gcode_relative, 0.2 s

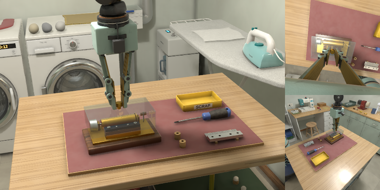R 627 -501 148, 0 0 -100, -100 -9 0, 20. Camera 755 580 652, -17 -90 -41, -98 20 -3

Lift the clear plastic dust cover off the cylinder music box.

G91 G1 X-0.3 Y-8.9 Z34.0 A0.0 B0.0 C0.0 S9.2
